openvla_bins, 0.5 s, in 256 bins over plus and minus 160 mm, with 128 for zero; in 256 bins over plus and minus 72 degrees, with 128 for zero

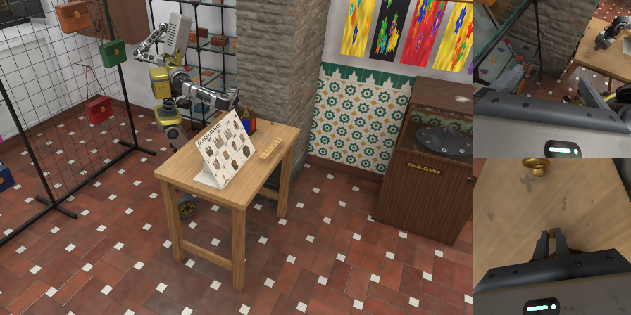R -18 -281 2384, 1 80 59, 86 -31 40, 14. L -381 -847 2536, 76 60 25, -26 64 -72, 110. Base. Camera 1223, -1 -81 -59

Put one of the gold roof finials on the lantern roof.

139 71 79 128 123 125 1 128 128 128 128 128 128 255 128 128 128
